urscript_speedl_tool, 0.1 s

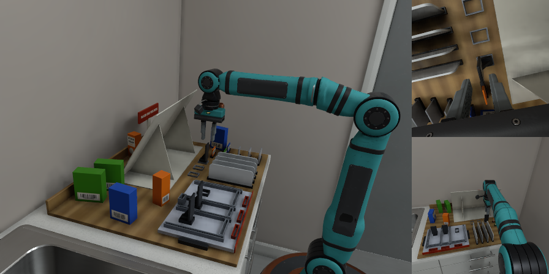R 37 428 1112, 0 100 0, -95 0 30, 28. Base. Camera 554, 2 36 93, 100 -6 0

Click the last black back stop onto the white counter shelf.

speedl(in_tool([-0.001, 0.005, 0.020, 0.00, 0.00, 0.00]), a=5)
rq_move(190)
set_base([0.000, 0.000, 0.00])
